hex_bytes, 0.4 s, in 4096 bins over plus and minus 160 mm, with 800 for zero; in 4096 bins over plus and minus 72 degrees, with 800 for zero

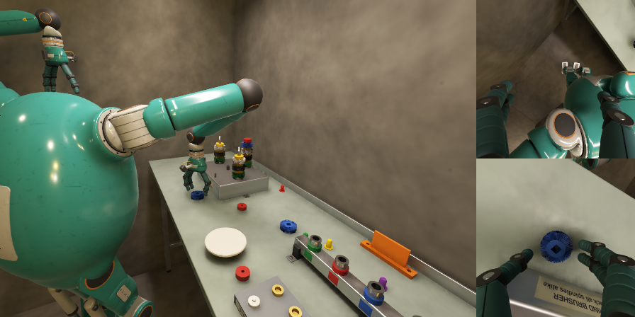R -157 450 881, 0 100 0, -83 0 56, 69, tips 0 -44 145, 12 43 146, -12 43 146. L -674 62 927, 0 100 0, 94 0 -35, 126, tips 0 75 145, 12 -74 147, -12 -74 147. Base. Camera 489, 1 33 94, 100 -3 0

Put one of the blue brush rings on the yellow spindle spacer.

8027FE91F8007FE81774A8008228008007EA8028007E4800800800800800800800000800800800800800800800800800800800800
